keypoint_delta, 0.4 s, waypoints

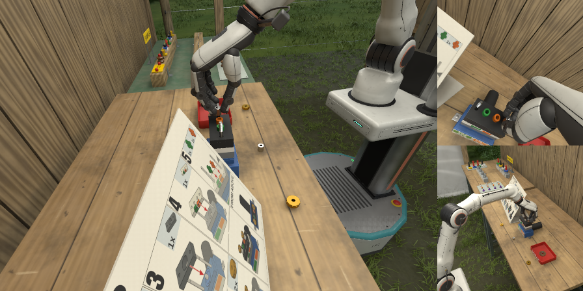R -17 274 499, 1 100 0, -100 1 3, 7, tips 21 52 177, 30 80 178, 6 80 178, -18 74 173, -39 78 155. Camera 439, -3 63 78, 100 6 0

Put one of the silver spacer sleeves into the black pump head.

R501508501493500500507500500t501509498i500496498m501497499r500500500l500500500
